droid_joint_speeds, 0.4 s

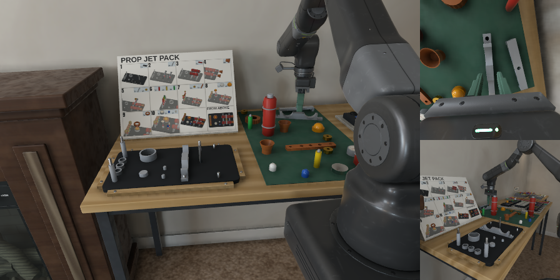R joints 6 64 54 0 62 -75, 710 -138 852, 0 0 -100, 93 -37 0, 31. Torso joints 471. Camera -235 312 1229, 89 -9 -45, -13 -99 -4

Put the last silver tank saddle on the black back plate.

[0.00, 0.06, -0.01, 0.00, -0.05, 0.01, 0.72, 0.000]
